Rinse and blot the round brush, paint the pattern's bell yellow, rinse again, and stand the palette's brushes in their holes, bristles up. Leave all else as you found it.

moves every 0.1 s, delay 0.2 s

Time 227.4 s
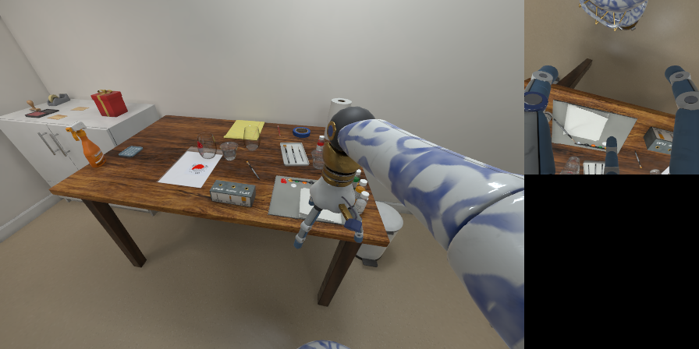C537 R537597324499600500409500541142t500418647i571541647m429541647e545533242

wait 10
B500502499
B500506495
B500511490
B499517484
B499523480
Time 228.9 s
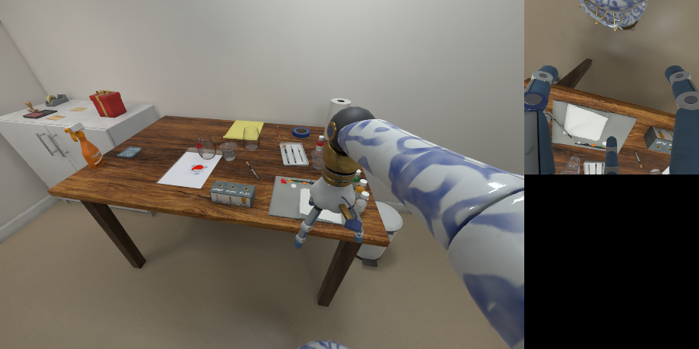C537 R537597324499600500409500541142t500418647i571541647m429541647e546533242

B499528475
B500533471
B500537467
B499541463
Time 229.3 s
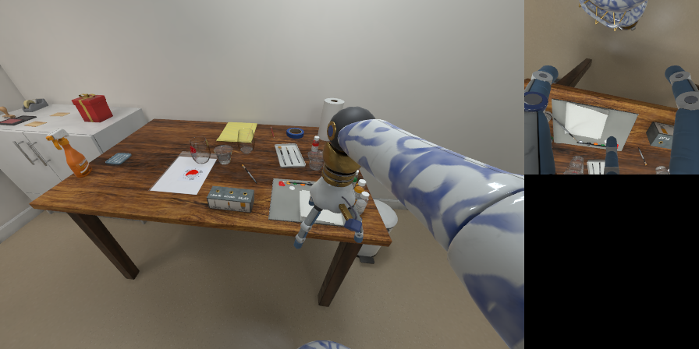C537 R537597324499600500409500541142t500418647i571541647m429541647e545533242

B499545460
B500548457
B500550456
B500552454
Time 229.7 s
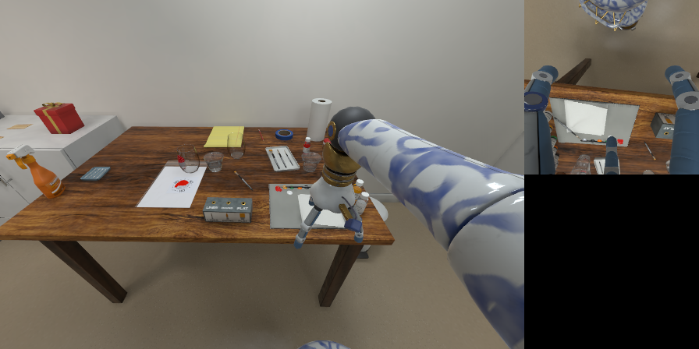C537 R537597324499600500409500541142t500418647i571541647m429541647e548533242

B500554452
B500554452
B500554452
B500553453
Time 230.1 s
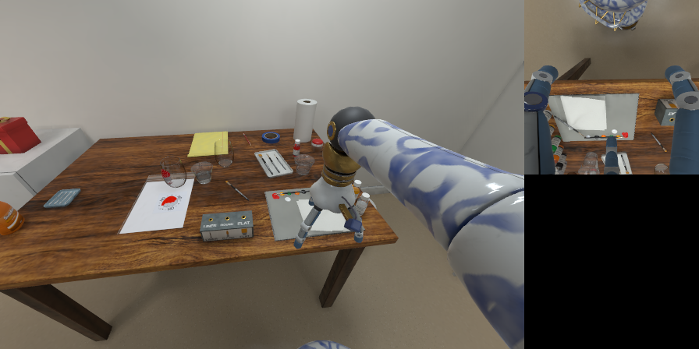C537 R537597324499600500409500541142t500418647i571541647m429541647e548533241

B500551454
B500550456
B500547458
B499544461
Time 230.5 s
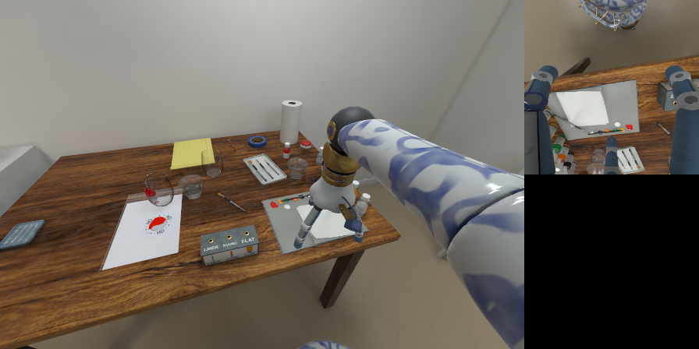C537 R537597324499600500409500541142t500418647i571541647m429541647e548533242

B499541464
B499537468
B500532472
B500527476
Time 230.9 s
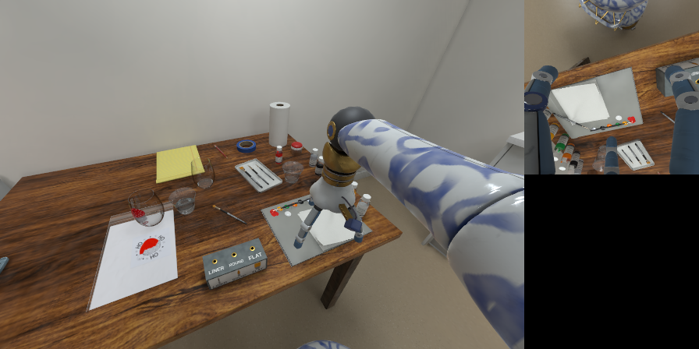C537 R537597324499600500409500541142t500418647i571541647m429541647e547533242

B499521480
B499516485
B500510491
B500505496
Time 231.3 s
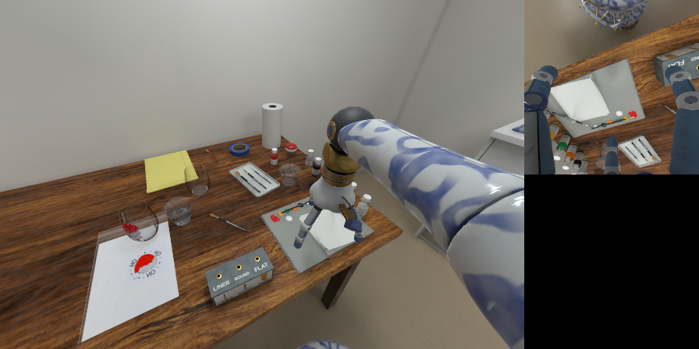C537 R537597324499600499409500541142t500418647i571541647m429541647e546533242

hold
hold
hold
R500499500500503500500t500502500i499499500m501499500
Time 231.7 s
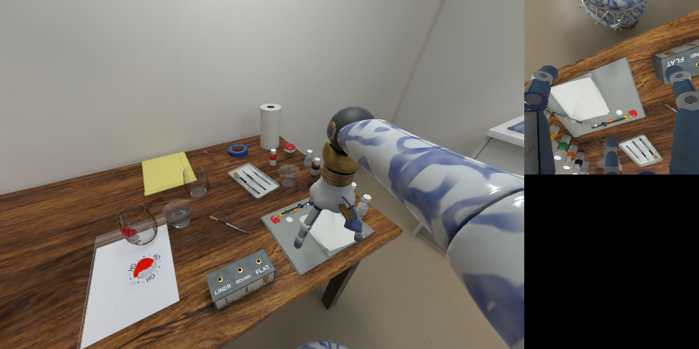C537 R537597324499600500409500541142t500418647i571541647m429541647e545533243

R500499500500507500500t500507500i494497500m506497500
R500499500500513500500t500512500i490494500m510494500
R499499500500518500500t500511500i490495500m510495500
R499499501500523499500t500508499i491495499m509495499
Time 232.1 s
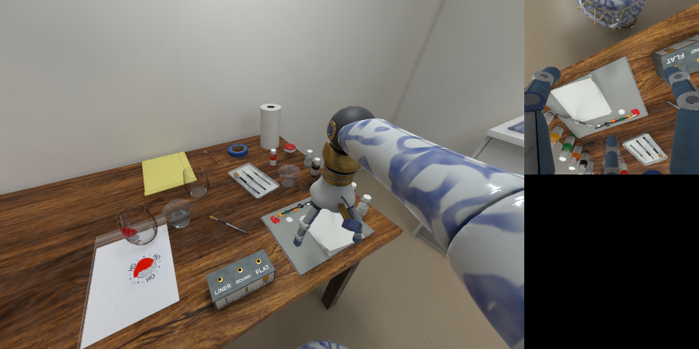C537 R537596324499600500412500548137t500423647i566538647m434538647e545533242

R500500501500526499500t500506500i491495500m509495500
R500500502500528500500t500505500i491494500m509494500
R500500503501528500500t500506500i490494500m510494500
R500501504501528500500t500507500i490494500m510494500
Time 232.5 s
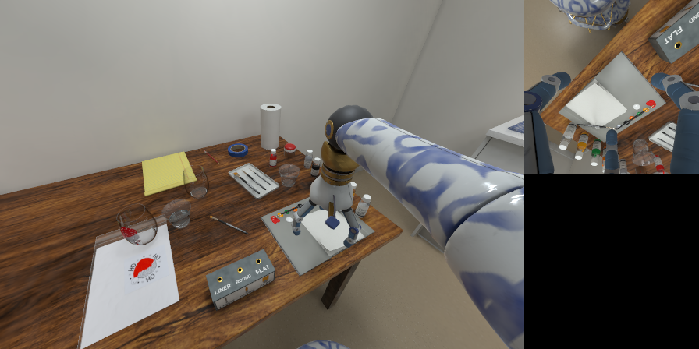C537 R537596324500600499435501576111t500435647i554531647m446531647e545533243

R500502505500528500500t500508500i490494500m510494500
R500502506500528500500t500508500i490494497m510494497
R500502507500528499500t500508500i490494494m510494494
R500503507500528499500t500508500i490494490m510494490
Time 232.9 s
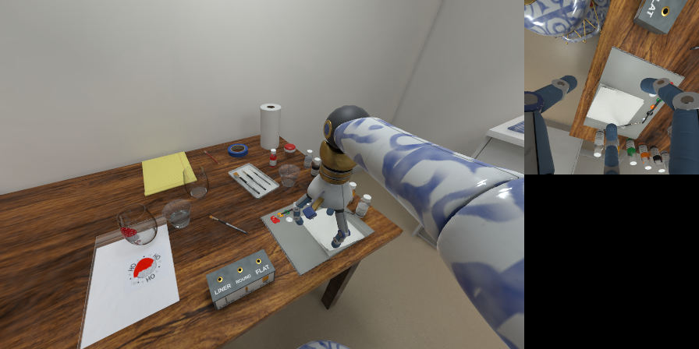C537 R537597326500600499472501596086t500444647i542524647m458524647e545533245

R500504508500528500500t500509500i489494489m511494489
R501504509501528500500t500511494i490495492m510495492
R501504510501528500500t500512490i491495496m509495496
R500505511500528500500t500512487i492495498m508495498
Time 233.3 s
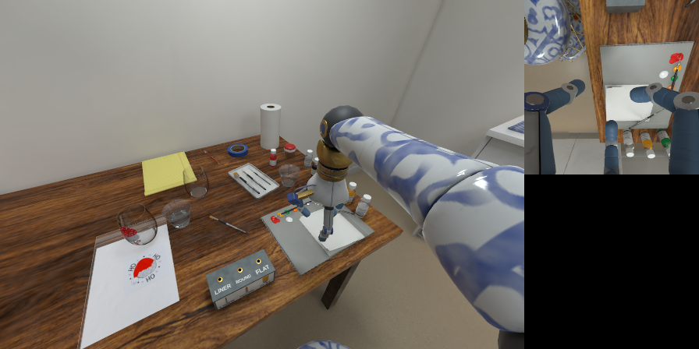C537 R537598329501600499514501599057t500455646i528516635m472516635e545533248

R500506511500528500500t500511491i495497499m505497499
R501506512500528500500t500509496i495497500m505497500
R501506512500528500500t500506499i496498500m504498500
R501507514501528500500t500505500
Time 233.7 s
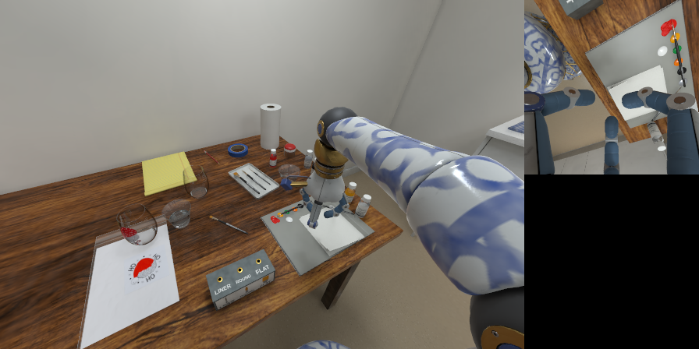C537 R537600334501600498549501587035t500469634i520511632m480511632e546534253

R501508515501528500500t500504500
R500508515500528500500t500507500
R500508516500528500500t500504498i496497497m504497497
R501509517501528500500t500501500i500499500m500499500
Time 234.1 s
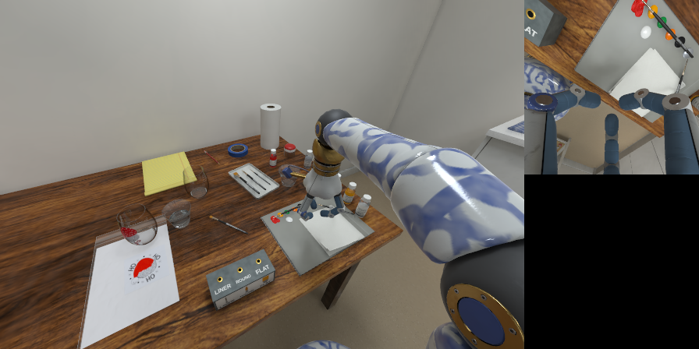C537 R538604340500600498581501559025t500476633i516510632m484510632e546536259

R501510518501528500500t500502499i497498499m503498499
R501510518501528500500t500505498i494497497m506497497
R501511519501528500500t500501500i502501501m499501501
R500511520501528500500t500499501
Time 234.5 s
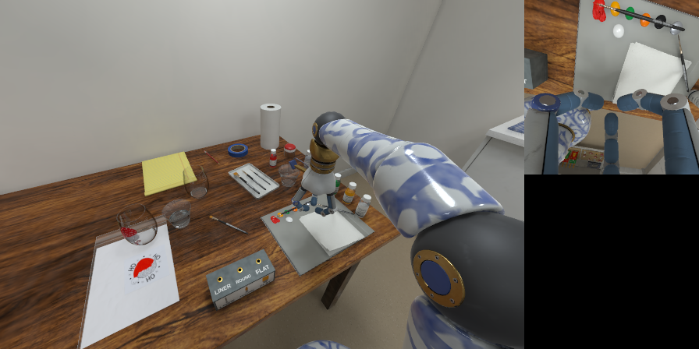C537 R538608348500600498599501514018t500481632i514508631m486508631e545538267

R500512521501528500500t500498502
R501512521501528500500
R501513522501527500500
R500514523501528500500m499501500
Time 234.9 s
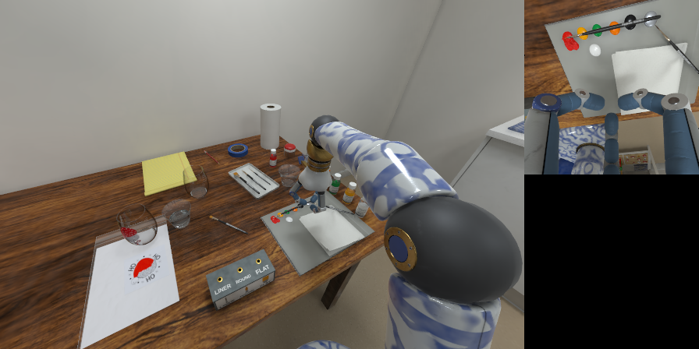C537 R538613356499600498597500477019t500482632i516509632m485508632e544541275

R500514524501528499500
R499515525501528499500
R500516526501527500500
R499516525501524500500
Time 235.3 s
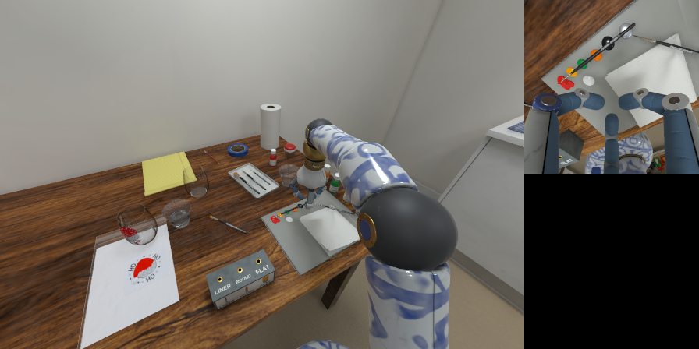C537 R538620367500600499576500435021t500481633i516509632m484509632e542547285

R499515522501521499500
R500511517500515499500
R500507512500509500500
R500504506501504500500
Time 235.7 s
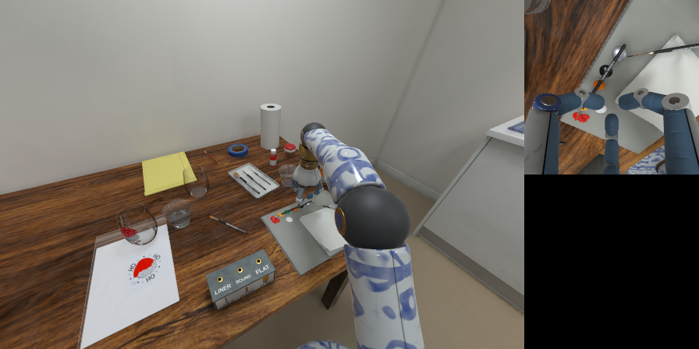C537 R538626376500600499552499415021t500481633i516509632m484509632e540555295

hold
hold
hold
hold
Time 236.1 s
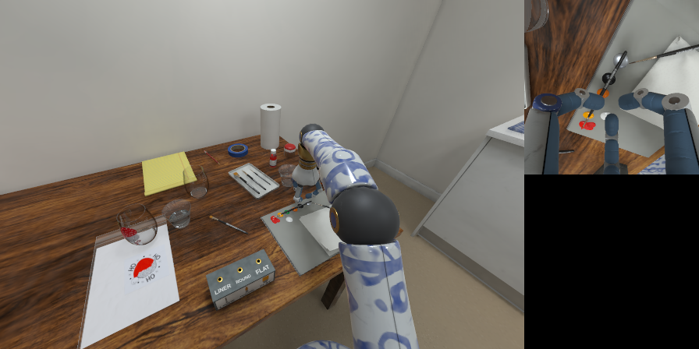C537 R538628379500600500545499411021t500481633i516509632m484509632e539558298

R498504500
R496509500
R493516499500499500500
R492522499500498501500
R492524499
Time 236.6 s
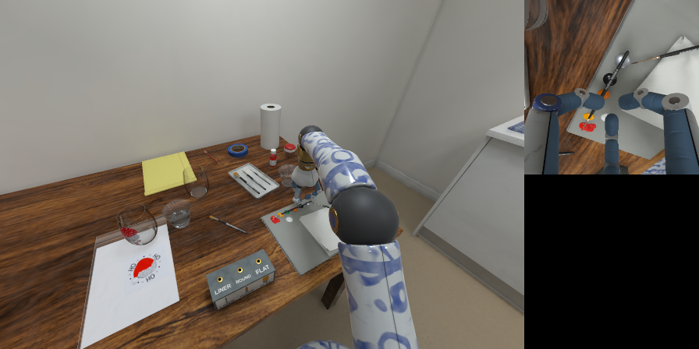C537 R537630379500600500545499411021t500481633i516509632m484509632e539558298

R494521500
R496516500
R498511500
R500506499
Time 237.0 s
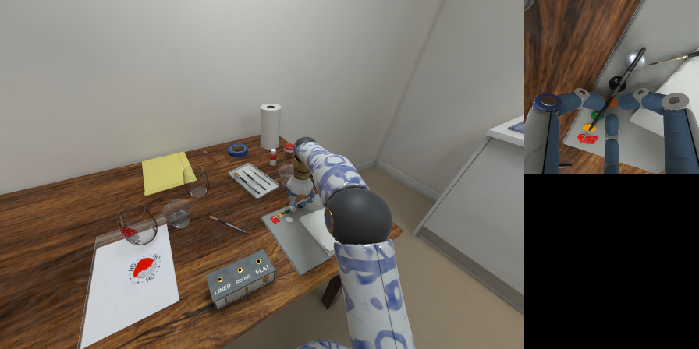C537 R534639379500600500546500411021t500481633i516509632m484509632e538560299

R500503500
R500501500
hold
hold
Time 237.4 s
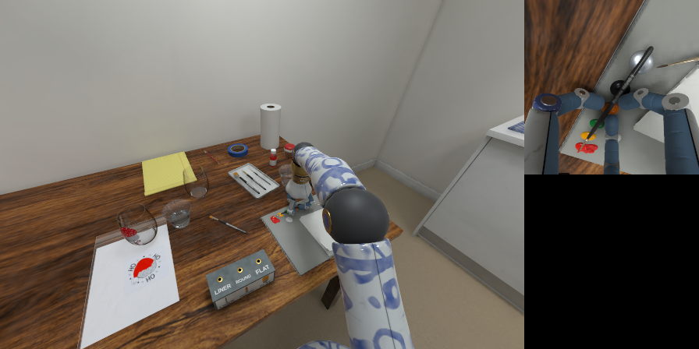C537 R534643379500600500546500411021t500481633i516509632m484509632e537560300

Rt500505500i496498500m504498500
hold
R500501500t500505500i496498500m504497500
Rt500504500i496498500m504497500
Rt500504500i496498500m504497500
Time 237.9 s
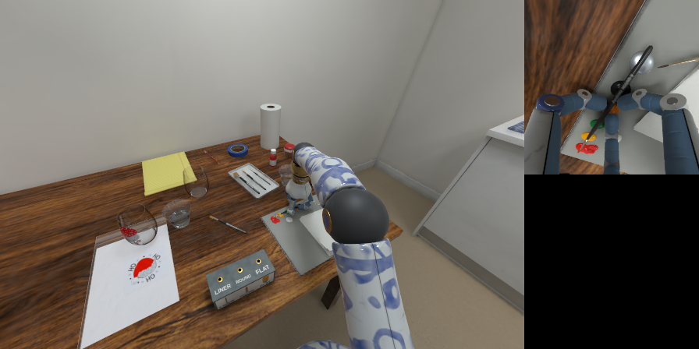C537 R533643379500600500546500411015t500485632i514508632m486508632e537560300

Rt500499500i496498500m504497500
Ri496497500m504497500
Ri496497500m505497500
Ri496497500m504497500
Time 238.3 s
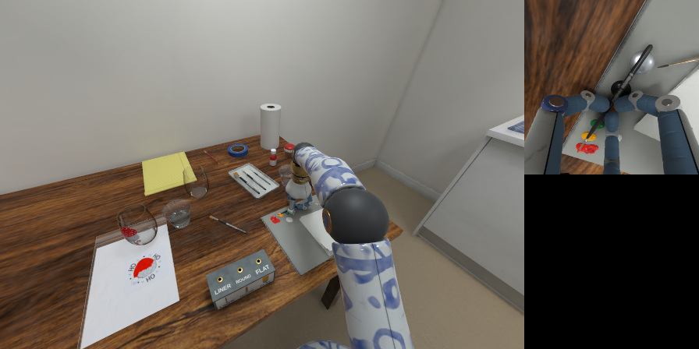C537 R533643379500600500546500411008t500488633i510506633m490506633e537560300

R500500500i498498500
R500501500t500503498i497498497m503498497
Rt500505498i496498496m504498496
Ri495497496m505497496
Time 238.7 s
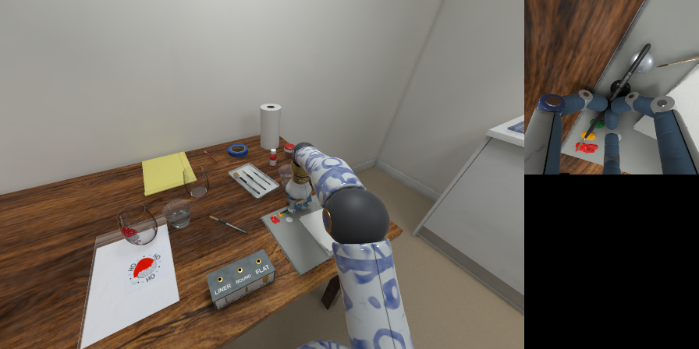C537 R533643379500600500546500411005t500485633i507504633m493504633e537560300

Rt500505498
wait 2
R500499500
R500497500
R500493500
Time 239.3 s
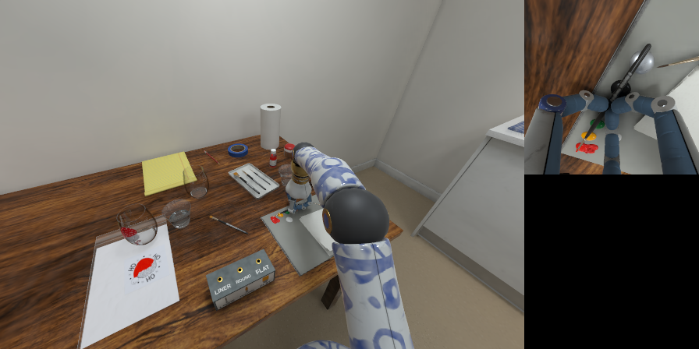C537 R533643379500600500546500411004t500487633i507504633m493505633e537560300

R501488500i494496496m505496496
R501483500t500505497i494496495m506496495
R500481500i493496495
R500485499
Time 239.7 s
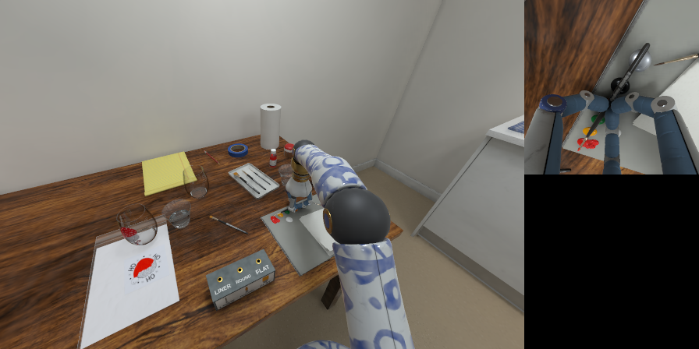C537 R534640379500600500546500411004t500487633i507504633m493505633e537560299

R500489500i494496495
R500494500
hold
hold
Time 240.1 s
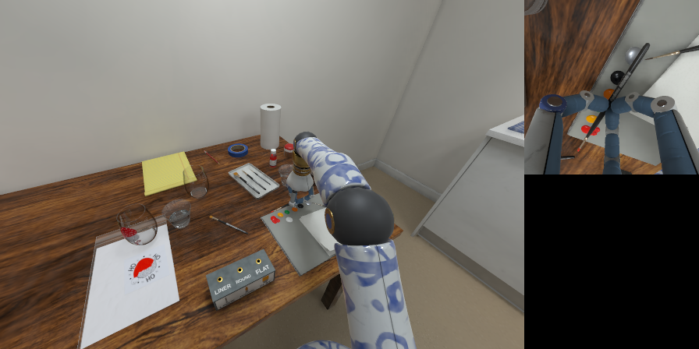C537 R534633379500600500546500411004t500487633i507504633m493505633e537559298

R495498501501497500500
R489496502503494501500
R482492503505490502500
R475489503507485503500
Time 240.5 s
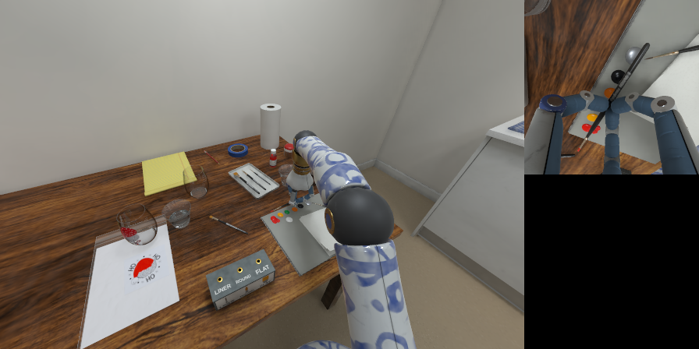C537 R533633379500600500548500412004t500487633i507504633m493505633e537558298

R468487504509481503500
R464485504511478503500
R461485502512476503500
R460484500512475503500
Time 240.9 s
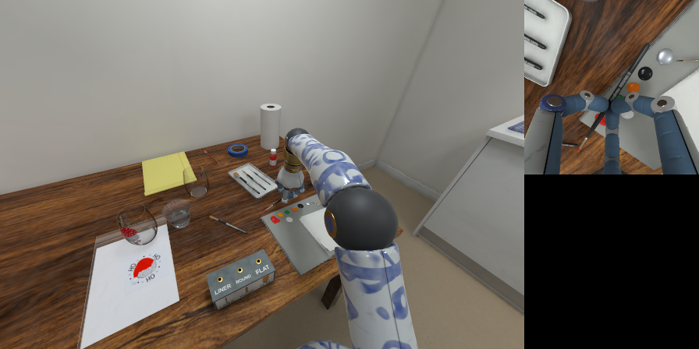C537 R522628381495599510565511425004t500487633i507504633m493505633e536555294

R459483499512476503500
R457482499513476503500
R456482498513477502500
R454482497513477502500
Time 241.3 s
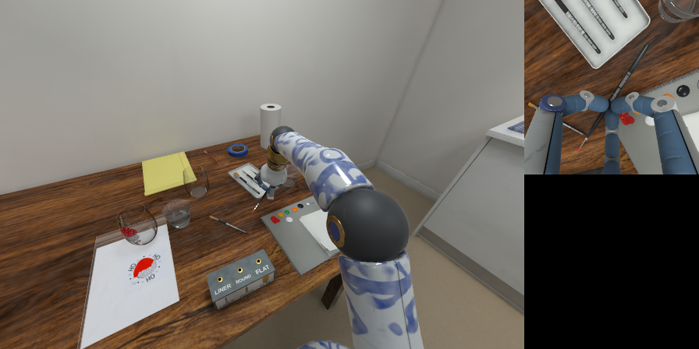C537 R504622382485596524586524456004t500487633i507504633m493505633e534551289

R453482496513477502500
R453482495513477502500
R453482494514478502500
R452482494514479502500
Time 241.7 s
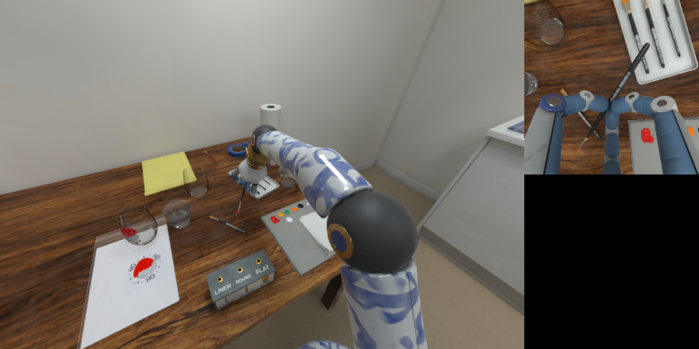C537 R484614382472590535595531494004t500487633i507504633m493505633e532548285

R452483493514479503500
R452485493514479503500
R453485492515479503500
R453486492515479504500
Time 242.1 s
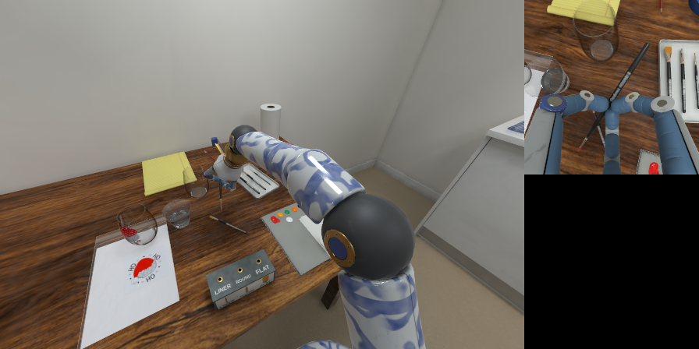C537 R463606379458581541590531531004t500487633i507504633m493505633e530548283

R454487492515479505500
R454490492515479505500
R456492492516479506500
R460496493515479507500
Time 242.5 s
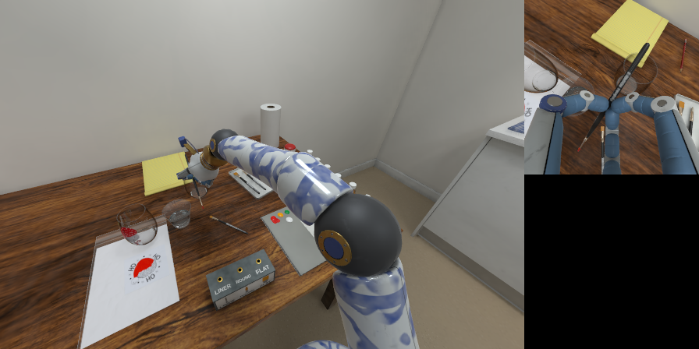C537 R441599376441569542573524564004t500487633i507504633m493505633e528550285

R466499495513481507500e507520526
R473501496511484507500
R482502497507489506500
R489502498504493504500
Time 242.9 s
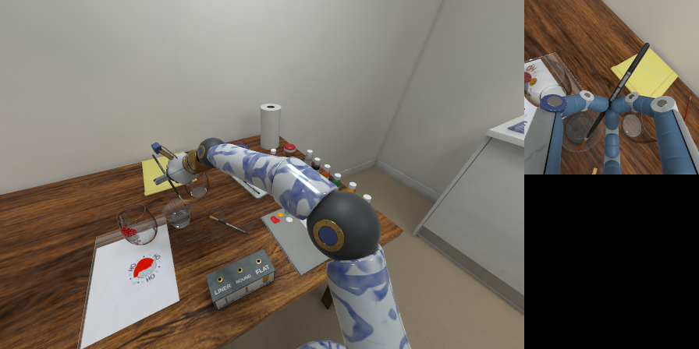C537 R423597373424555535549512586004t500487633i507504633m493505633e529556293

R494501499502496502500
hold
hold
hold
